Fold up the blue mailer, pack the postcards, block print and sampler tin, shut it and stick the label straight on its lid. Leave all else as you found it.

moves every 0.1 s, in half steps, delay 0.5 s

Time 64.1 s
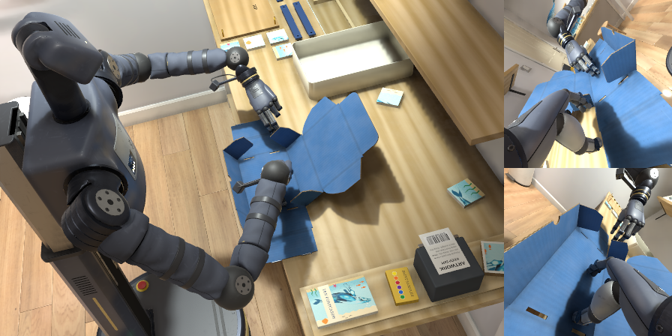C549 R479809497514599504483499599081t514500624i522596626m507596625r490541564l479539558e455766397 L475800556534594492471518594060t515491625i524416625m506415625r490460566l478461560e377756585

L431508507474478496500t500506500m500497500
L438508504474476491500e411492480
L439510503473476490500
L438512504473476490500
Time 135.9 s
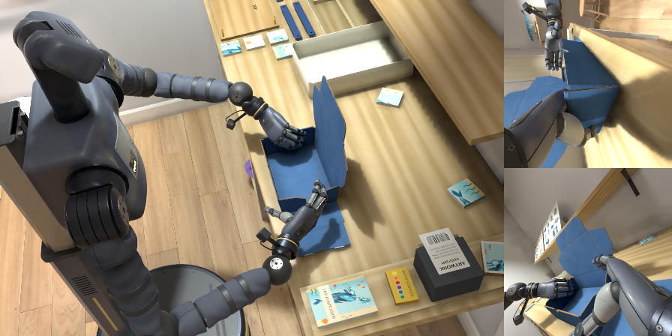C549 R488788475478517596592471527096t515471613i521622614m504622615r488623611l472618592e409786383 L494804538573567513481502598009t515468623i521443624m504444625r487444622l472444610e381765577

Lt500499500
Lt500497500i500501500m500503499
Lt501492498i500504499m500505498
Lt501489497i500506498r500501500
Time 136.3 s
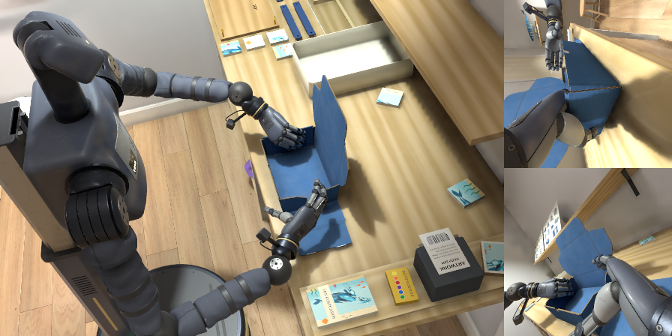C549 R488788475478517596592471527096t515471613i521622614m504622615r488623611l472618592e409786383 L494804538573567513481502598013t515471624i521442625m504444626r488445622l472446610e381765577

hold
L500502500t501490498i500505499m500506498r500502499l500502500
L504508501500498500500m500506497
L507514500500496500500
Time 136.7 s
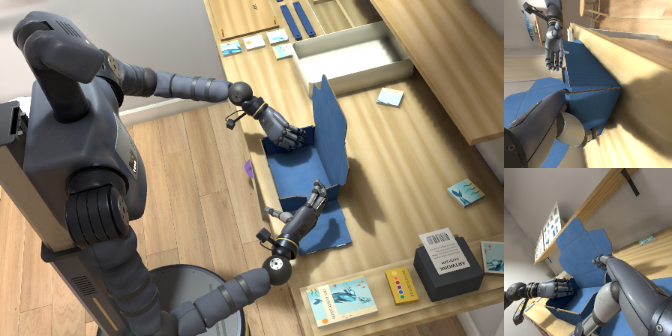C549 R488788475477517596592471527096t515471613i521622614m504622615r488623611l472618592e409786383 L494804538573567513481502598015t515472625i521441625m504444626r488446621l472446610e381765577

L504516501t501491498i500504499m501506498l500502499
L502524501500498500500i500503499l501502499
L502532501i500502499
L500538503t502489497m500503499r501500500
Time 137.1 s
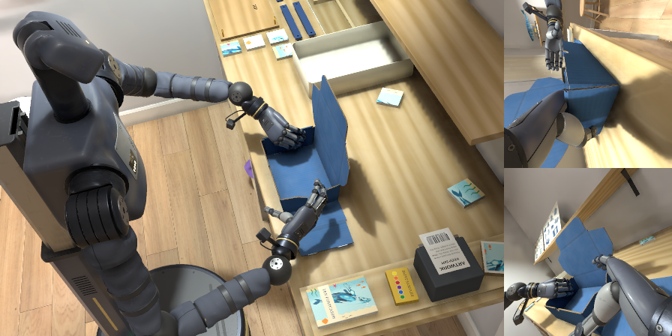C549 R488788475477517596592471527096t515471613i521622614m504622615r488623611l472618592e409786383 L494804538573567513481502598008t515468624i521445624m504446625r487446622l472446610e381765577

R504502501 L500544503
L500548503
L500548503
L500544503
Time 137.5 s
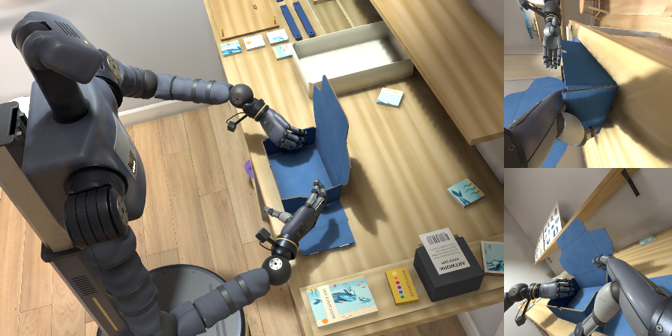C549 R488788475478517596592471527096t515471613i521622614m504622615r488623611l472618592e409786383 L495806538573566514479502598005t514468624i521448624m505448625r487447621l471448609e381766576

L500534503
L502522504
L502510504
L500502503
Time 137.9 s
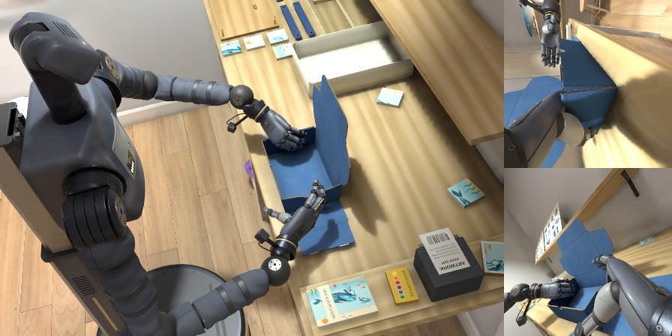C549 R487788474478516596592470526096t515471613i521622614m504622615r488623611l472618592e409786383 L495807538572568515478502597005t512468624i521448623m504448625r488447621l472448609e382766576

L502502501
hold
hold
hold
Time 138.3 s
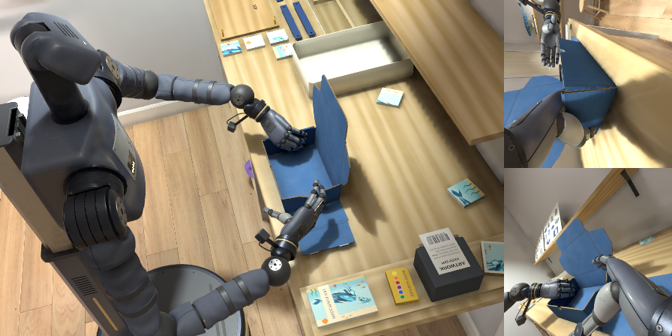C549 R488788474478516596592471526096t515471613i521622614m504622615r488623611l472618592e409786383 L495807538571569515478501597005t512468624i521448624m504448625r488447621l472448609e382766576

L500500500500500500500t501490497r499500500
hold
hold
hold
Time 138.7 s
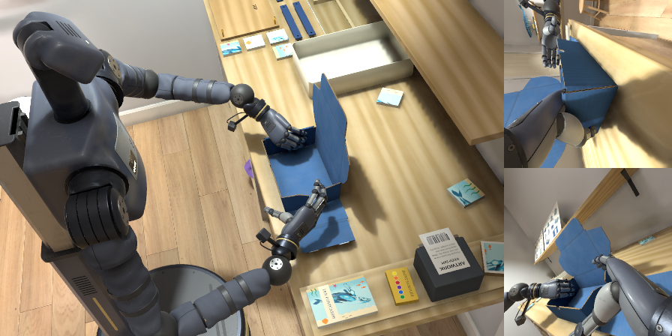C549 R488788475477517596592471527096t515471613i521622614m504622615r488623611l472618592e409786383 L495806538572568515479502598006t514468624i521447624m504448626r488447621l473448609e382766576

hold
Lt501494499i500501500m500502499l499500500
L500504500500500497500t500499500i500501500m500501500l499500500
L500504500499500494500t500501500i500499500m500499500r500498500l500499500
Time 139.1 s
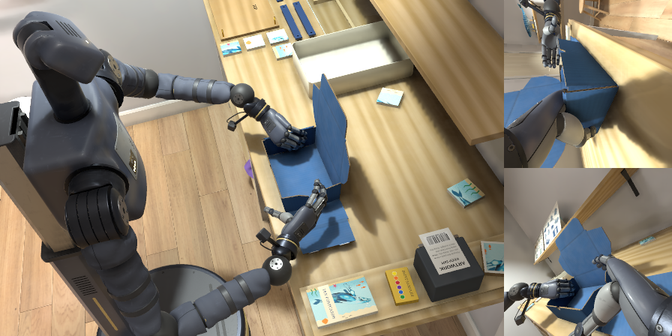C549 R488788475477517596592471527096t515471613i521622614m504622615r488623611l472618592e409786383 L495806538571569515478501598006t513468624i521447624m504448626r488447621l473448609e382766576

Lt500502500i500497500m500497500r500497500l500498500
Lr500497500l501497500
hold
Lt500500499l500499500
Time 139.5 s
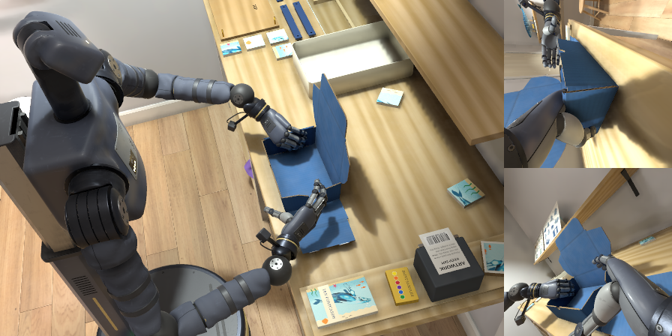C549 R488788475477517596592471527096t515471613i521622614m504622615r488623611l472618592e409786383 L495806538572568515478501598006t513468624i521447624m504447626r487447621l472448609e382766576

hold
L500508503
L500516503i500501499
L499524502t500499500
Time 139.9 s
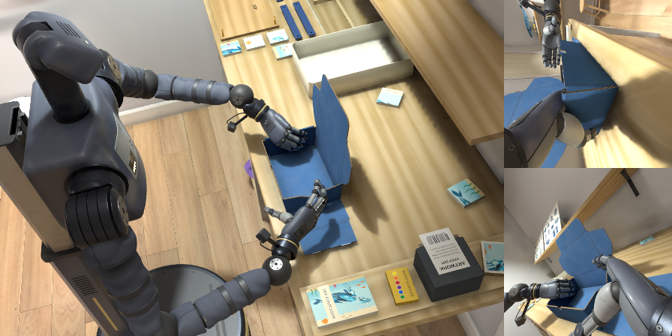C549 R488788474478517596592471527096t515471613i521622614m504622615r488623611l472618592e409786383 L495806538572567515478502598013t513471624i521443624m504444626r487444621l473445609e381766576

L499532502
L499538502t500498500
L498544503
L499548504
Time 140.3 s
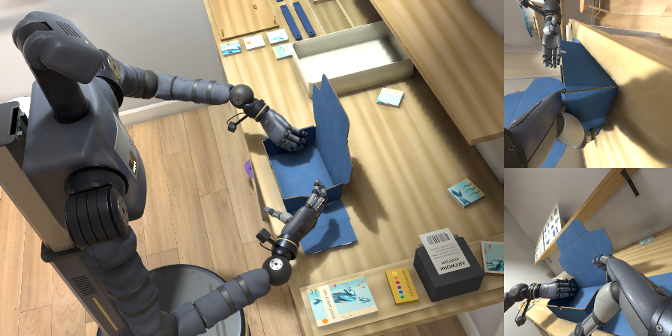C549 R488788474478517596592471527096t515471613i521622614m504622615r488623611l472618592e409786383 L495806538573567515478502598013t513472624i521443624m504444626r487443621l473445609e381766576

L499548504
L500542503t501497500
L500530503
L500516503t502497499
